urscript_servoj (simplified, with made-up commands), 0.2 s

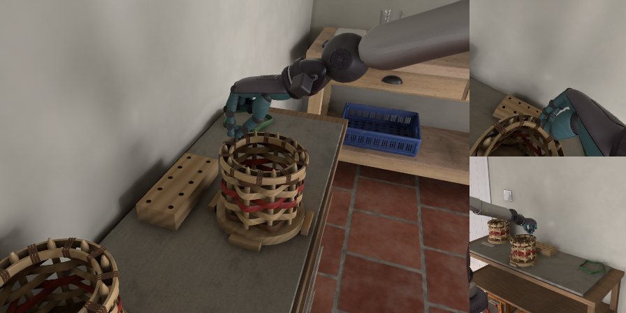R joints -37 12 -38 104 20 10 -7, 617 38 195, 34 6 -94, 94 -10 33, 0, tips 16 41 124, 24 51 125, 6 50 125, -10 41 61, -22 40 55. Torso joints 581. Base. Camera 390 637 525, 31 -80 -52, -93 -36 1
servoj([-0.6376, 0.2057, -0.6574, 1.8158, 0.3458, 0.1812, -0.1247])
rq_move(255)
set_thumb([0.016, 0.041, 0.124])
set_index([0.024, 0.051, 0.125])
set_middle([0.006, 0.050, 0.125])
set_ring([-0.010, 0.041, 0.061])
set_little([-0.022, 0.040, 0.055])
set_torso([0.581])
set_base([0.000, 0.000, 0.0000])

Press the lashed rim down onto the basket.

rq_move(196)
set_thumb([0.061, 0.074, 0.103])
set_index([0.031, 0.121, 0.115])
set_middle([0.008, 0.116, 0.128])
set_ring([-0.012, 0.056, 0.108])
set_little([-0.022, 0.041, 0.080])
set_base([0.000, 0.000, 0.0001])
